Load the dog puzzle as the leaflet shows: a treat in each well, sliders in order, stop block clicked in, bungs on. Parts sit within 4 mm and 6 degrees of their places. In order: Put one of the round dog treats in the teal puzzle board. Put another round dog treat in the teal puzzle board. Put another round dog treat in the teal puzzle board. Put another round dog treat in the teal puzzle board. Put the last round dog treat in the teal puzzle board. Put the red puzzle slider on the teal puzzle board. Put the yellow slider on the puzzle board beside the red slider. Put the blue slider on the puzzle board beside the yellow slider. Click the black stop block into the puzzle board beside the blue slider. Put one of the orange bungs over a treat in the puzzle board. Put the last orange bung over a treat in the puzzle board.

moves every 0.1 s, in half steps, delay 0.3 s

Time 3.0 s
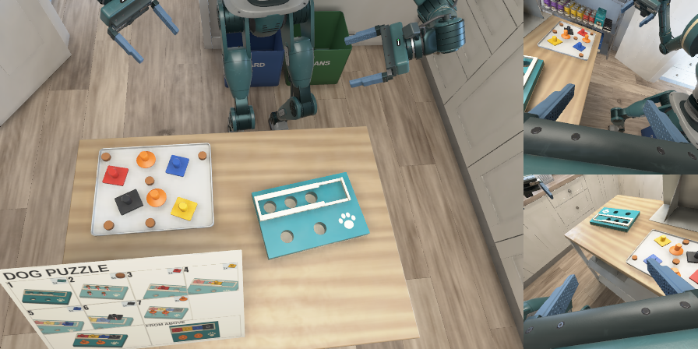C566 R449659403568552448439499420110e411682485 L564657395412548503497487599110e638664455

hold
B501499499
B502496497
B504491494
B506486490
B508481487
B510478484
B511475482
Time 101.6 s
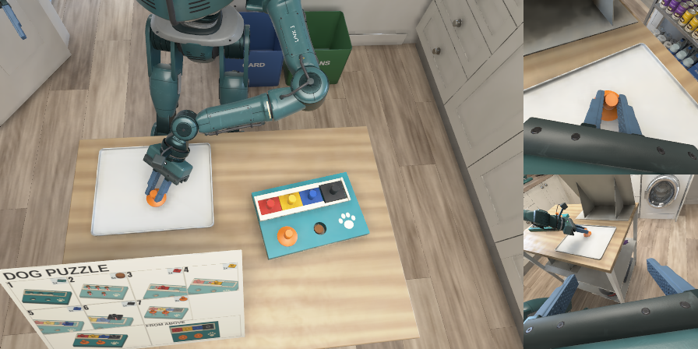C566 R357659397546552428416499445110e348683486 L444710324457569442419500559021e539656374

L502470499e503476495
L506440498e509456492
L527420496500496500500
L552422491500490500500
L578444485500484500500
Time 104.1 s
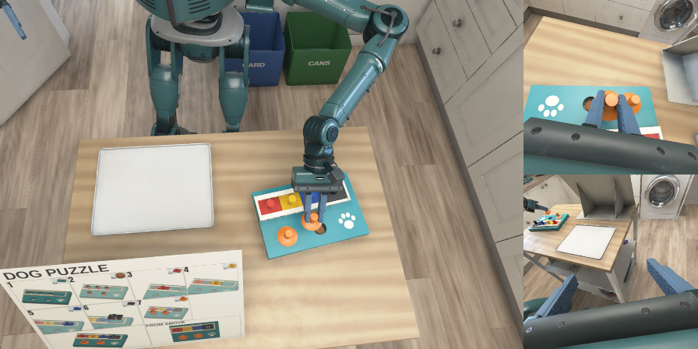C566 R357659397546552428416499445110e348683486 L547694305504570428400500495020e583640407

hold
L498500501
hold
L500502500
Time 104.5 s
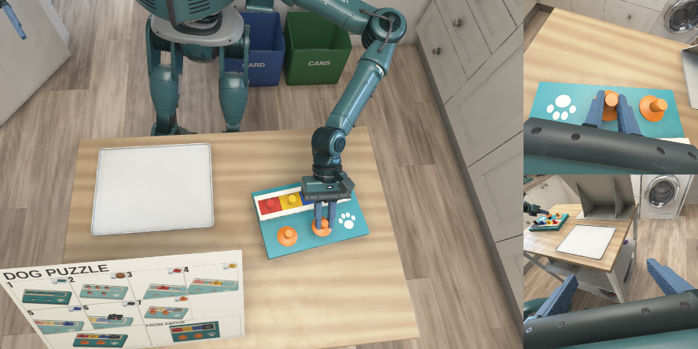C566 R357659396546552428416499445110e348683486 L553702304507570429400500491020e583643407

L500510500
L500518500
L500520500
L500518500
L500510500
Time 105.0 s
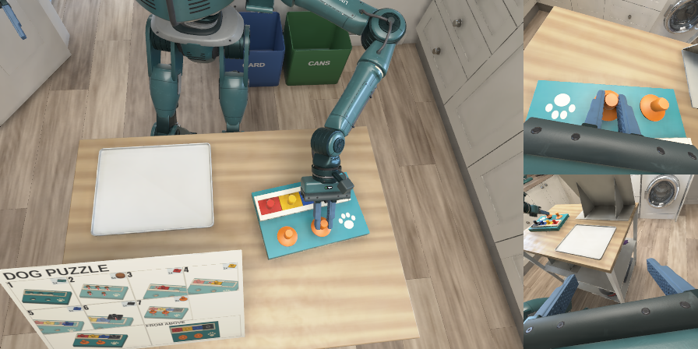C566 R357659397546552428416499445110e348683486 L553703304507570429400500491020e583643407

hold
hold
L500504500500500500515
L500502500500500500512
hold
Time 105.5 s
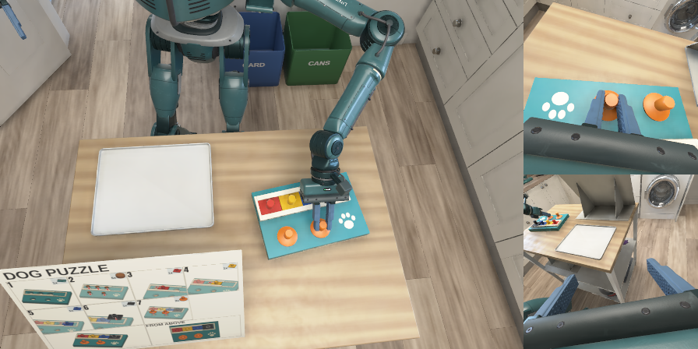C566 R357659397546552428416499445110e348683486 L553706304507569428400500491020e582644407

L500494500
L500470500
L503442503
L514422517500496500500
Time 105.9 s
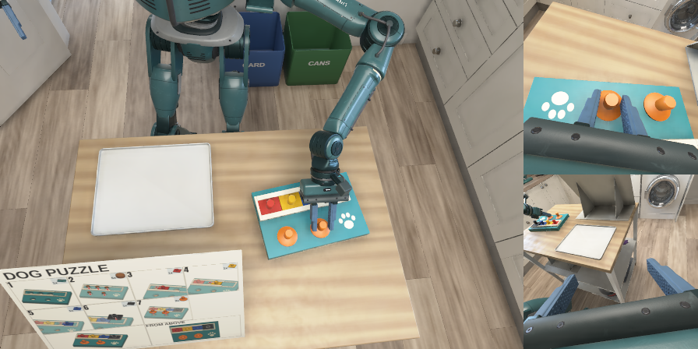C566 R357659396546552428416499445110e348683486 L554706304507569428400500491032e582644407

L529416533498490501500
L546428550497484500500
L557446564497480500540
L565460573497478500540
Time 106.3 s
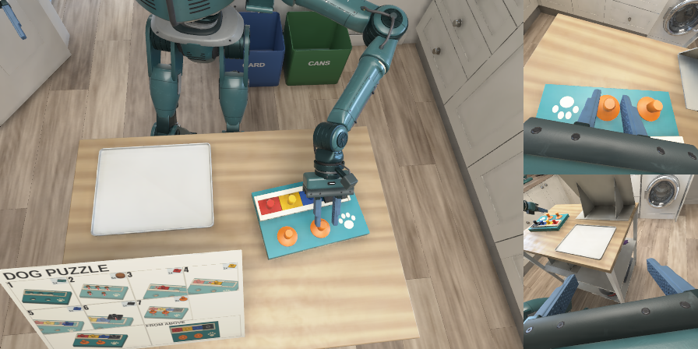C566 R357659396546552428416499445110e348683486 L554698305507569428400500491032e584641410

L569472575496478498540
L572476578496476498540
L570480580497476500540
L565482573497478500540
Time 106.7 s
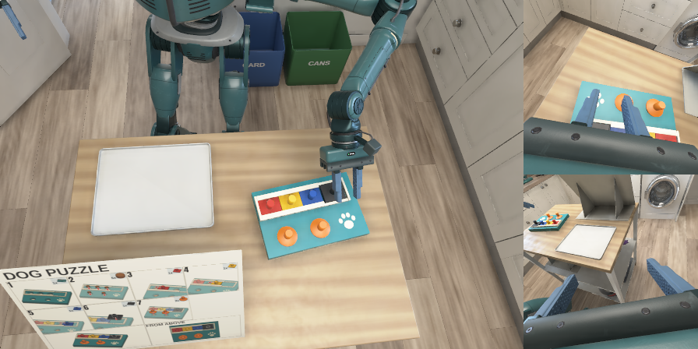C566 R357659396546552428416499445110e348683486 L564683316516568428402500478036e590638424

L556484563497480500540
L542488546499486498533
L527494530499492498500
L515498516
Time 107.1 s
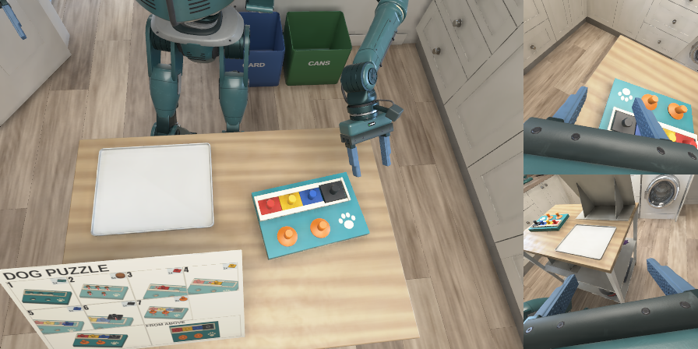C566 R357659397546552428416499445110e348683486 L581678335530565431408500460076e593635442

L505500506500498500500
L500500500
hold
hold
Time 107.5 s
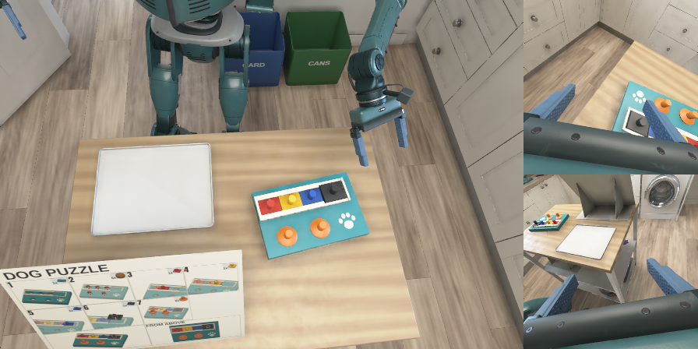C566 R357659397546552428416499445110e348683486 L587676342535564432411500454108e593634450

hold
hold
hold
hold
